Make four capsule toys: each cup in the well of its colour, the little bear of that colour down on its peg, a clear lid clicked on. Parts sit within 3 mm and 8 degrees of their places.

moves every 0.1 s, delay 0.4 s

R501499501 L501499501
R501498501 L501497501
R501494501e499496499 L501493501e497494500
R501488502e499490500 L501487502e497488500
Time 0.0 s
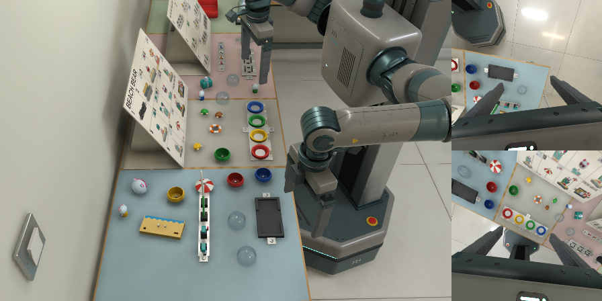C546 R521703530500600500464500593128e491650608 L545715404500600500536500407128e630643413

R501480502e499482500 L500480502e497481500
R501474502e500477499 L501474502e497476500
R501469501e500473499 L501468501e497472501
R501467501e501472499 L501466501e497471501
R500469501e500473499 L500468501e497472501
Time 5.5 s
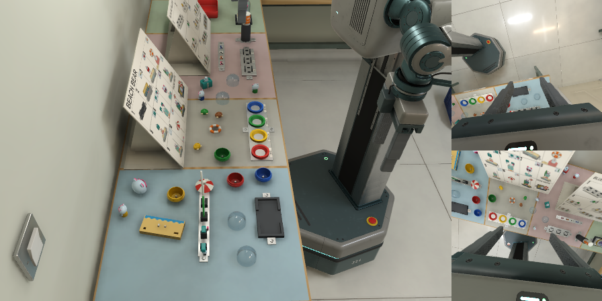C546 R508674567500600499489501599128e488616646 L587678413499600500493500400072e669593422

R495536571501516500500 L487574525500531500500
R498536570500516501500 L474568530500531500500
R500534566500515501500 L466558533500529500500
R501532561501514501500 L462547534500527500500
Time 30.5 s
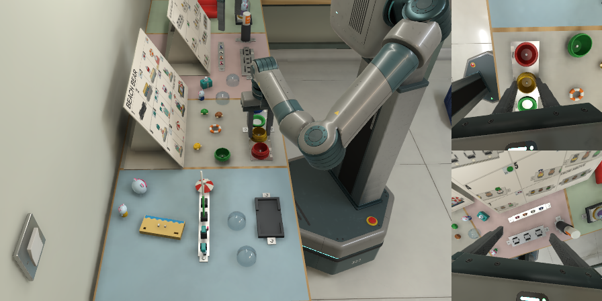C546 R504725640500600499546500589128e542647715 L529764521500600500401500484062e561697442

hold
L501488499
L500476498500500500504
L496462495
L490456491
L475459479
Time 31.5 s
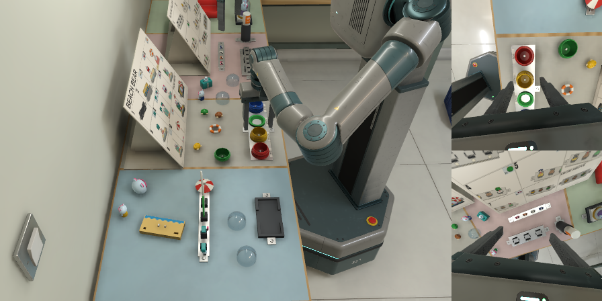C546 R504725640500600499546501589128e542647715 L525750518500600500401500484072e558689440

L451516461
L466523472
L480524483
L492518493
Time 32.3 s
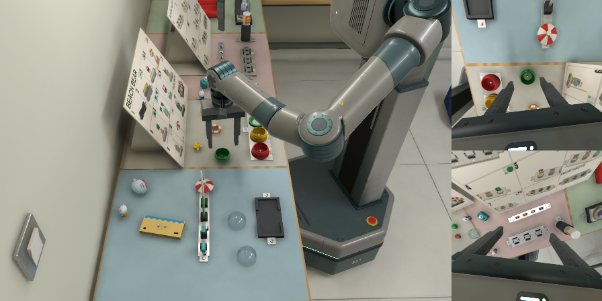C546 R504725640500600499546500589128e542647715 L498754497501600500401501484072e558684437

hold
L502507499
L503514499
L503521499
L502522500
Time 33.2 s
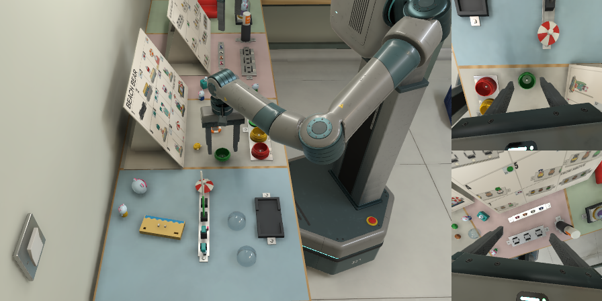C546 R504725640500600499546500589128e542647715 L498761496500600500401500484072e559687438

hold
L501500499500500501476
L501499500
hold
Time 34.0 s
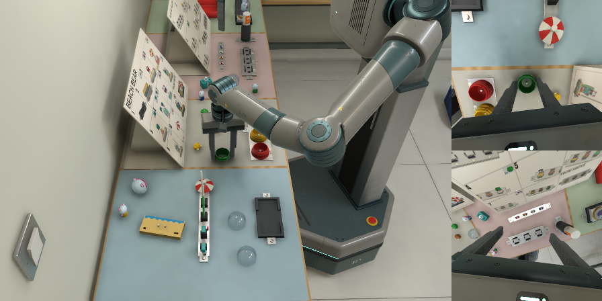C546 R504725640500600499546500589128e542647715 L498765496500600500401500484052e559690438

L501474500e495485496
L502458501e493477494
L506449505500501499500
L515450518500502499500
L526458533500503499500
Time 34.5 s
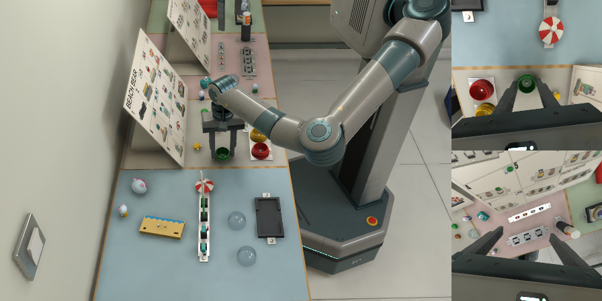C546 R504725640500600499546500589128e542647715 L498764496499600500401499484051e559689438

L537473549500504499500
L544485561500506499500
L548494567500506499500
L550499568500506500500
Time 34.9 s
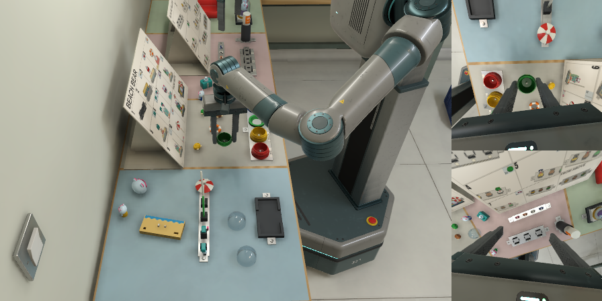C546 R504725640500600500546500589128e542647715 L501746501499600500401499486051e556681437

L547505564501505500500
L542510556501505499500
L531516541
L521519526
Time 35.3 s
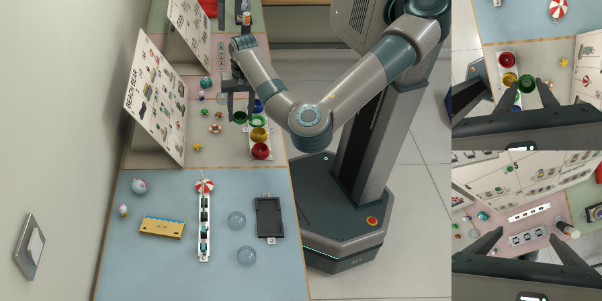C546 R504725640500600499546500589128e542647715 L516743523499600499400499492051e550684446

L510514513501501500500
L505508505
L502502501
hold
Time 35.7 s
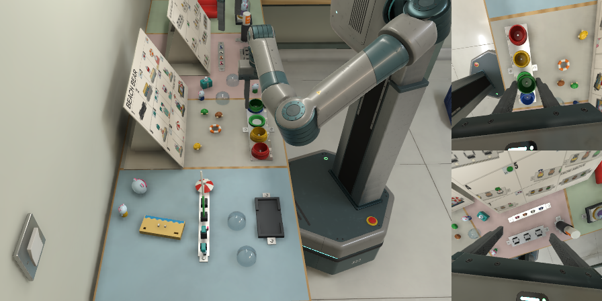C546 R504725640500600499546501589128e542647715 L527748538500600500400500497051e546690457

hold
L501508499
L501517499
L501526499
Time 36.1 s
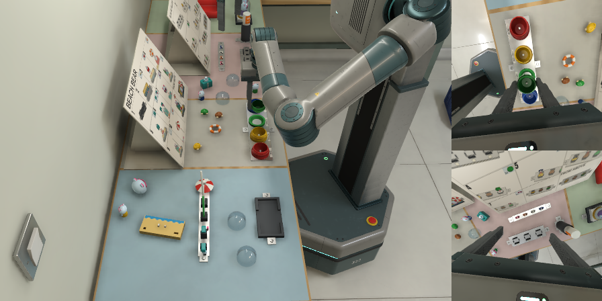C546 R504724640500600499546500589128e542647715 L528750540500600500400500497051e546692457

L501529499
L501527500
L501522500
L501516500
L501510499
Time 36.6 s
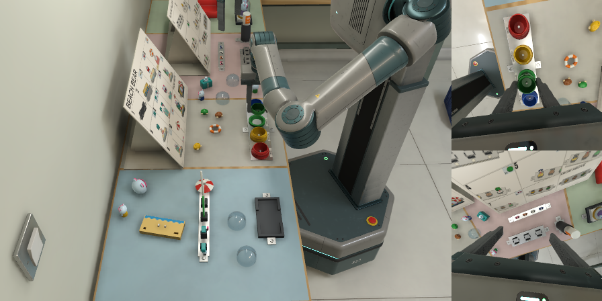C546 R504725640500600499546500589128e542647715 L528756540500600500400500497051e548696458

L501505499
hold
hold
hold
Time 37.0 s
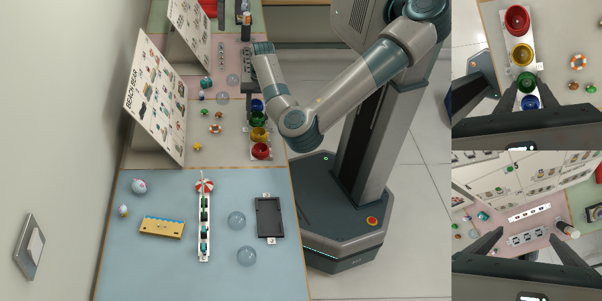C546 R504725640500600499546501589128e542647715 L528763540500600500400500497051e550698458

L501499500500500500517
hold
hold
hold
hold
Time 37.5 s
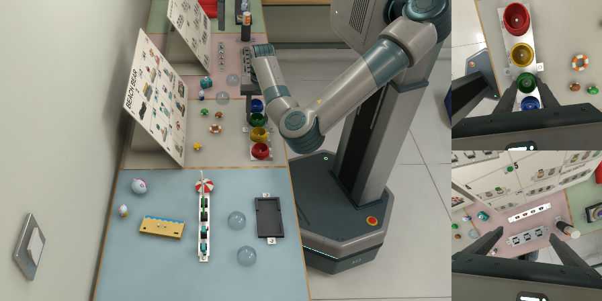C546 R504725640500600499546501589128e542647715 L528764540500600500400500497051e551699458

hold
L501488499
L501477500500501500479
L498464504
L495459510500502500500
L490460525499499500500
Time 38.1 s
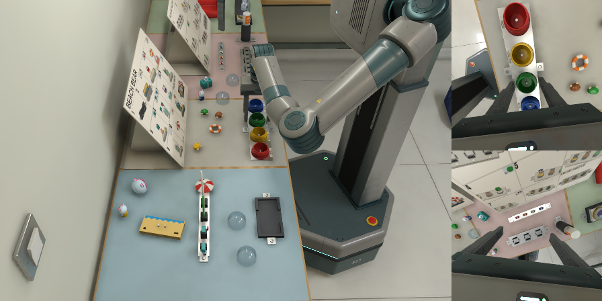C546 R504725640500600499546500589128e542647715 L528763540500600500400500497068e550699458

L486466541500492500500e467474539
L488478556500477500500e466480554
L493488566500461500500e469484563
L503496571500450500500e476495569
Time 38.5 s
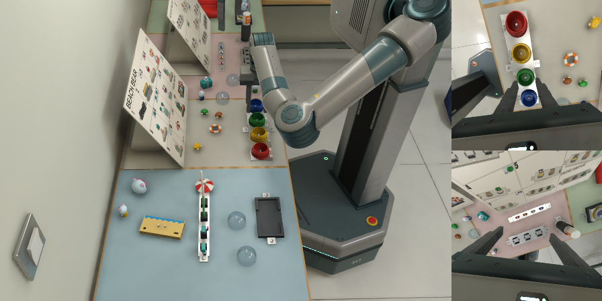C546 R504724640500600500546500589128e542647715 L527753542500600500400500498047e547694459

L511501571500448500500e486507570
L515509564500460500500e495515563
L516517554501475500500
L512522536
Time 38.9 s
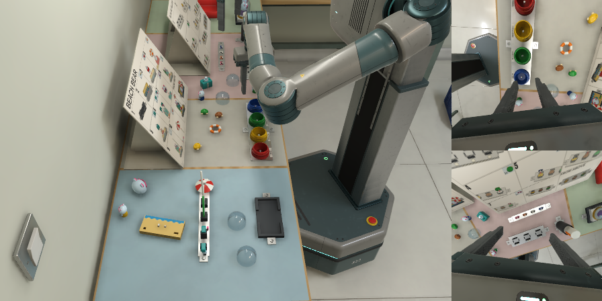C546 R504725640500600500546500589128e542647715 L523746563500600500407500463047e535687480

L508523520501496501500
L504516508
L503509503
hold
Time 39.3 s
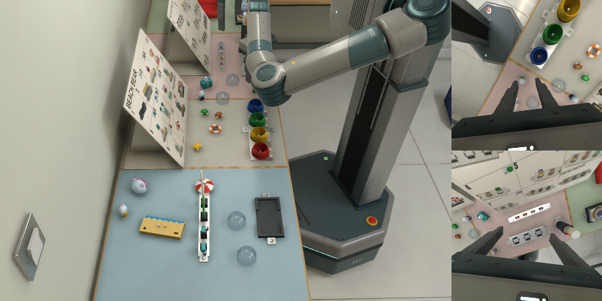C546 R504725640500600499546501589128e541647715 L527751583501600499427500432047e534693499

L502500500
hold
hold
L501508499500506500500
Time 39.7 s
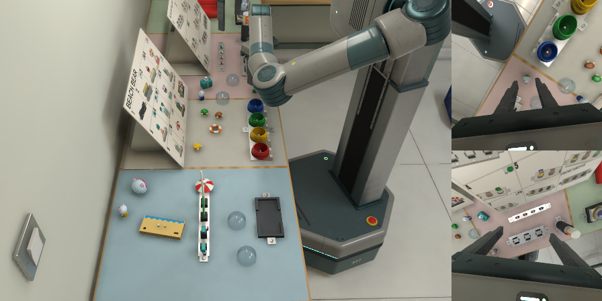C546 R504724640500600500546500589128e541647715 L528755585500600500427500431047e535695501

L501516499500512500500
L501520499500511500500
L501517499500507500500
L501511499
hold
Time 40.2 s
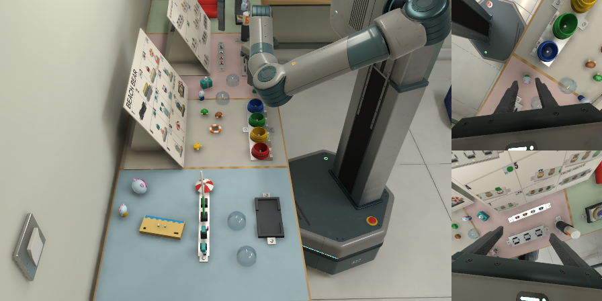C546 R504725640500600499546500589128e541647715 L528757585500600500424500435047e535696501

hold
L501499500500500500473
hold
hold
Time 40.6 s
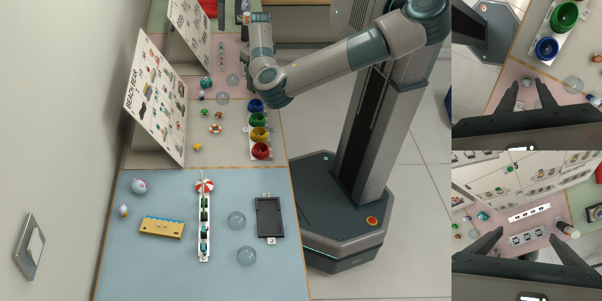C546 R504725640500600499546500589128e541647715 L528762585500600500420500440047e536697500

hold
L501499499
hold
hold
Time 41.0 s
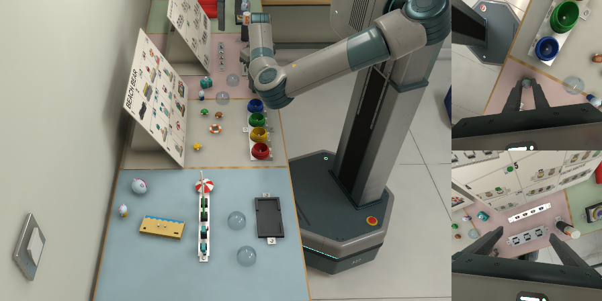C546 R504725640500600499546500589128e541647715 L528762585500600500420500440026e536697501

L501487499
L501474499500501501500
L500459498500509501500
L498451495500519500500
L492452487500534500500
L487461477500547500500
L482473464500555500500
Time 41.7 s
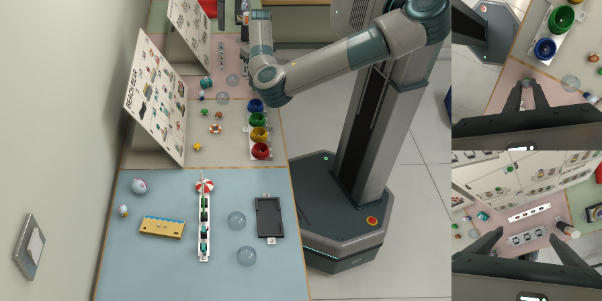C546 R504725640500600499546500589128e541647715 L528756584500600500418500442026e534694500

L482483454500558500500
L486490445500559500500
L492495440500560500500
L500498436499560500500
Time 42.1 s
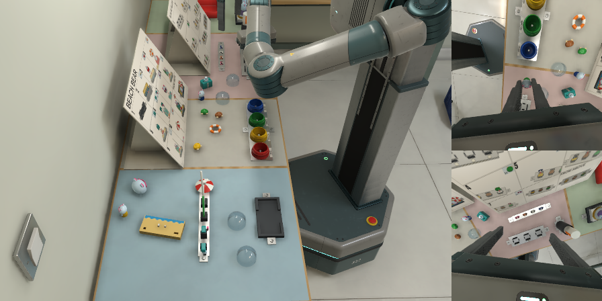C546 R504725640500600499546501589128e541647715 L525743580499600500403499477026e530684497

L508499436499559500500
L517501443499555500500
L523504452500550500500
L521509467500540500500
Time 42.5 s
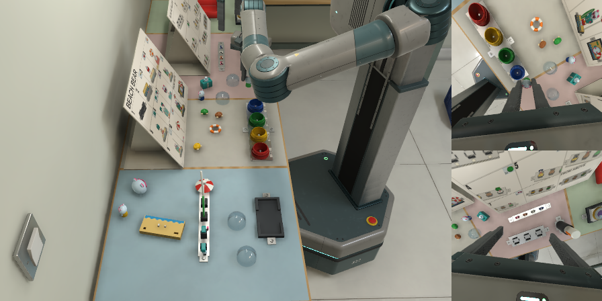C546 R504725640500600499546501589128e542647715 L520740559500600500414500552026e531673475

L516513479500530499500
L509511490499518499500
L505507495
hold
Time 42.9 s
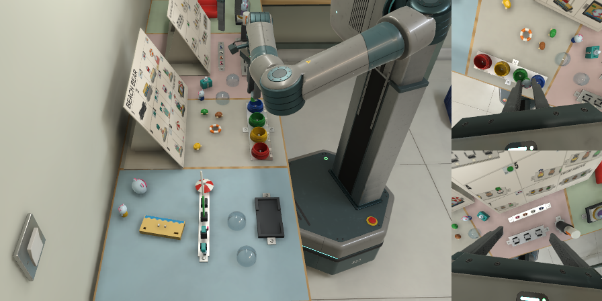C546 R504724640500600499546501589128e542647715 L525741543499600500453500588026e535669461

hold
hold
L501509499
L501519499501500501500
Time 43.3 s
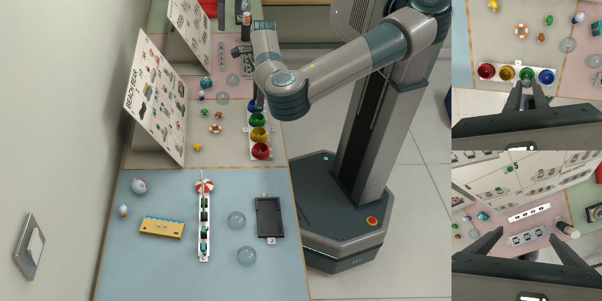C546 R504725640500600499546501589128e542647715 L528744540500600499473501596026e538669456

L501528500
L501531500
L501527500
L501521499
L501514499
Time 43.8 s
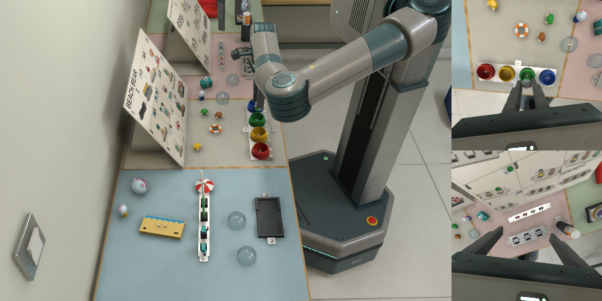C546 R504725640500600499546500589128e542647715 L528747540500600500473501596026e538671456

L501510499
L501507500
L501506500
L501504500
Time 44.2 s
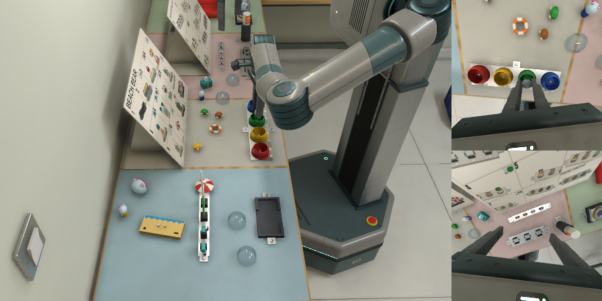C546 R504725640500600499546500589128e542647715 L528756540500600500473500596026e540677457

hold
hold
L501499499500500500516
hold
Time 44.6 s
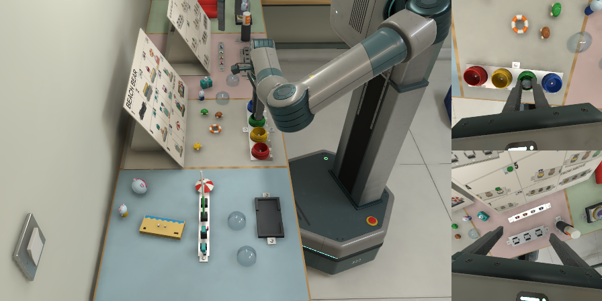C546 R504725640500600499546500589128e542647715 L528760540500600500473500596026e541679457

hold
hold
hold
hold
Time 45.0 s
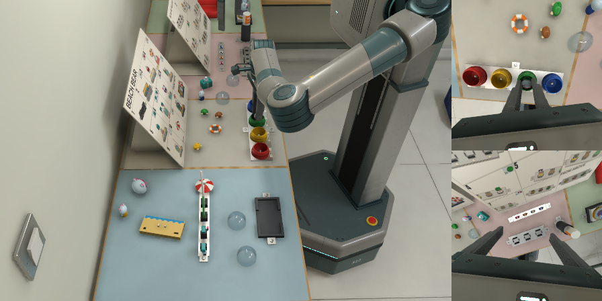C546 R504725640500600499546501589128e542647715 L528760540500600500473500596042e541679457

R498501491 L501487499500499500500
R494505480500499500460 L501476496500498500500
R488510466500498500460 L501464484500495500500
R483513454500498500460 L502461469500491500500
R479516443500497500460e436504456 L502466448500486500500
R476518435500496500467e432503447 L503475432500483500500
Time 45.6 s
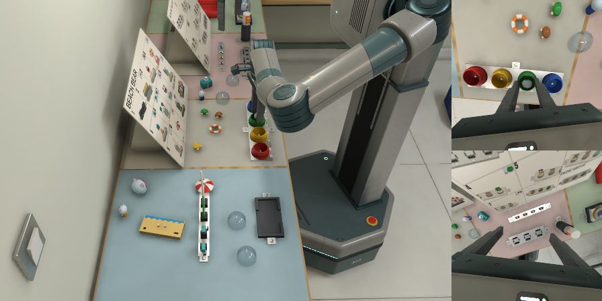C546 R503725638500600499546501589123e539647714 L528758539500600500472500596042e540677456

R475519432500496501500e434505440 L503484421500480500500
R474520431500495501500 L503490417500478500500
R475520431500495501500 L503492416500476499500
R474521431499495501500 L503493416500476499500
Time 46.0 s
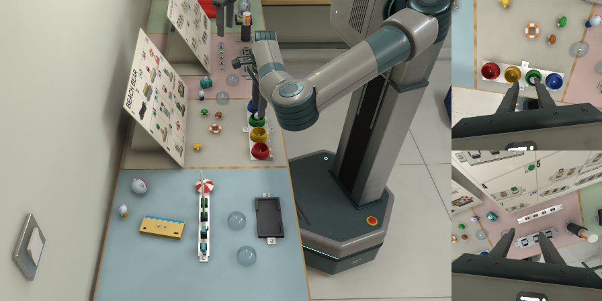C546 R498729626500600500544500590049e525648705 L528747531499600500464500593042e543671448

R475522431499496501500 L503493416500476500500
R475525434499496501500 L503494415499476500500
R479529442499496501500 L503494415499477500500e561485464
R483532454 L503494416499478500500e556484471
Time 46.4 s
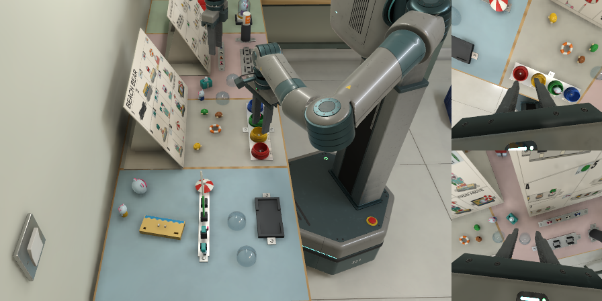C546 R488737600500600500539499592047e499652679 L528743501500600501440499580042e566664422

R489531470500498501500 L503493422500481500500
R494527484 L503494431500485500500
R498517494 L502495445499489500500
R499508499e499502497 L501496460499492500500
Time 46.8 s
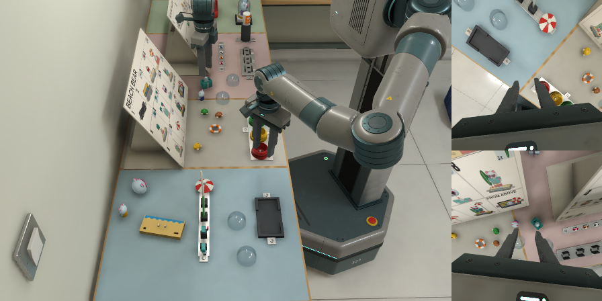C546 R480744581500600500535500594047e490656663 L529741476500600500422500563042e582661411

L501497476
R500500501499500500500
hold
hold
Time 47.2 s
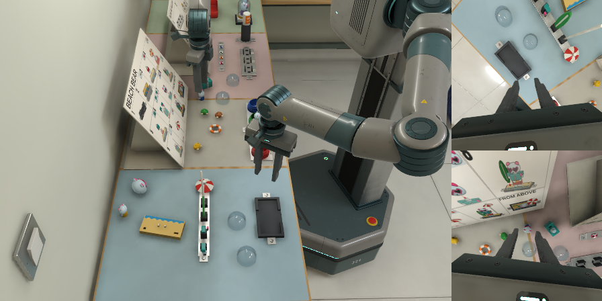C546 R477754573500600501533500594047e487662654 L529740450500600501411500546042e600657404

hold
hold
hold
R501499502 L500499502
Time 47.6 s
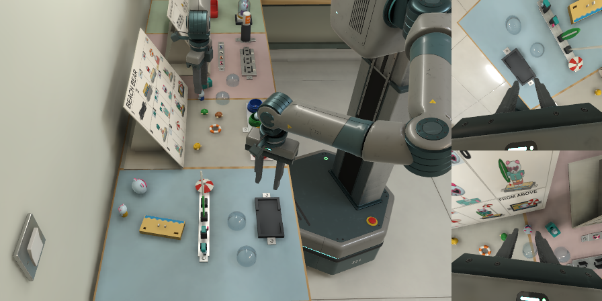C546 R477755573500600500533500594047e487662654 L529739445500600500410500543042e602657403

hold
L500499502
hold
hold
hold
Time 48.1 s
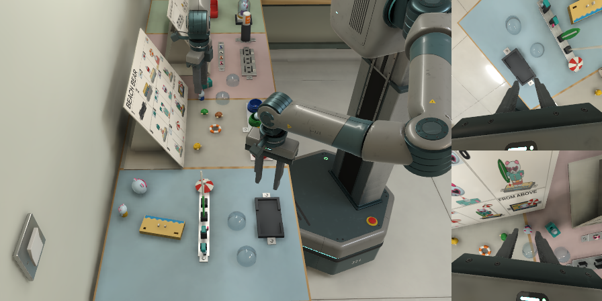C546 R477755573500600500533500594047e487662654 L529739446500600500410500543042e601657403

R501509502500502500500
R502517503500504500500
R502521503500504500500
R501518502500503500500
R500511500
R501505500
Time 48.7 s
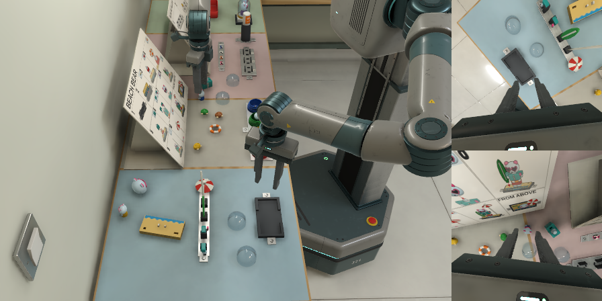C546 R477756573500600500534500594047e488663654 L529739446500600500410500543042e601657403

hold
R501500501500500500474
hold
hold
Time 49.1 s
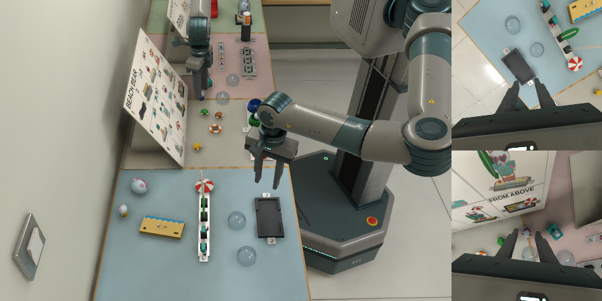C546 R477762574500600500537500593047e488666653 L529739446500600500410500543042e601657403

hold
hold
hold
R501489500
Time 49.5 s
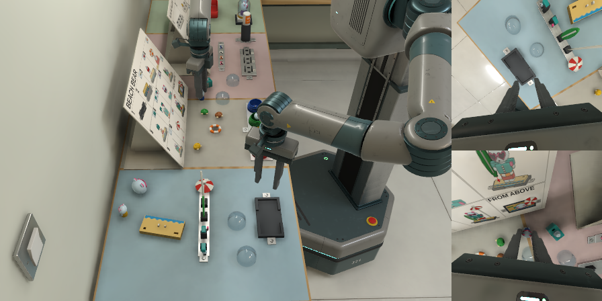C546 R477762574500600500537500593027e488666653 L529739446500600500410500543042e601657403

R501477500500501501500
R502461500500506501500
R505452500500514500500
R513452497500528500500e498479504
R523459494500541499500e497483498
R531472492500550499500
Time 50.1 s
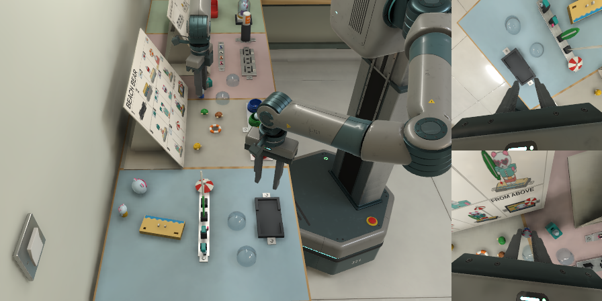C546 R477758574500600500538500593027e488664654 L529739446500600500410500543042e601657403

R535481490500554499500
R537490490500556499500
R537494490500556500500
R536497491500556500500
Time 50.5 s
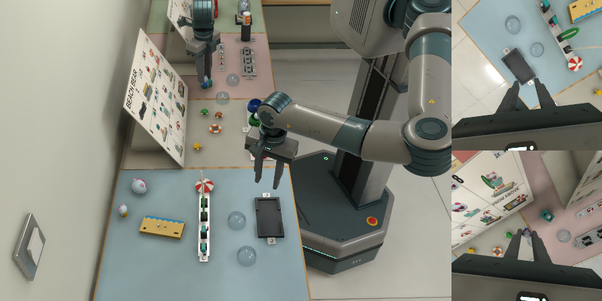C546 R483742572499600500572501569027e487657655 L529739446500600500410500543042e601657403

R536498491500556500500e497512486
R535499491499556499500e498513485
R535500490500556500500e496512483
R536500491500556499500
